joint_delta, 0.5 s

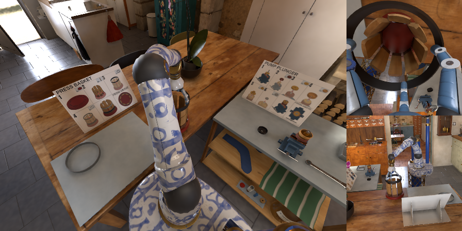R joints 20 39 -34 85 18 60 56, 438 -370 999, -4 -8 -100, -38 -92 9, 142, tips 0 -103 133, 62 35 149, -62 35 149. Torso joints 565. Base. Camera -5 96 1586, 46 -46 -76, -70 -71 0

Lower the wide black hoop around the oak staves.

R511554513468502519499500t500490492i515510493m484510493
